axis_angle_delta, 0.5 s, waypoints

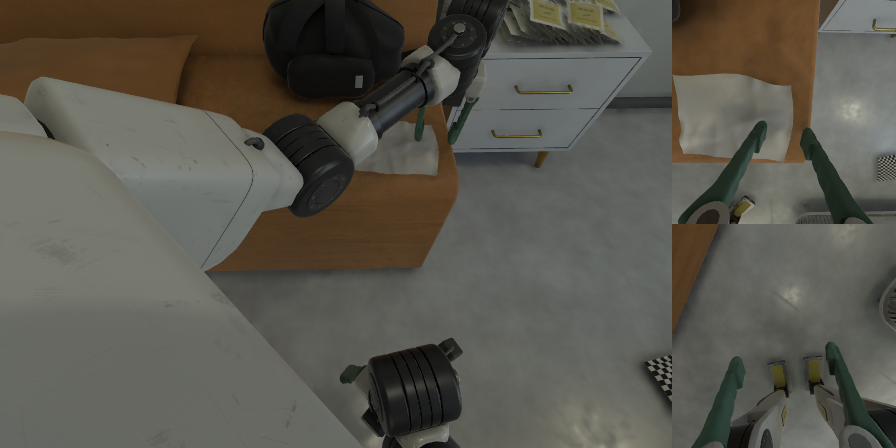R 352 18 419, -2 0 -100, 0 -100 0, 124. L 819 273 504, 4 2 -100, 59 -81 1, 54. Camera 278 46 1053, 36 35 -86, 69 -72 0

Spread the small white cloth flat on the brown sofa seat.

right position: 0.0 0.0 0.0; rotation: 0.79 0.51 -0.36 0.1
left position: 0.6 -1.0 -3.4; rotation: -0.04 0.40 0.91 5.6; gripper: 3.2
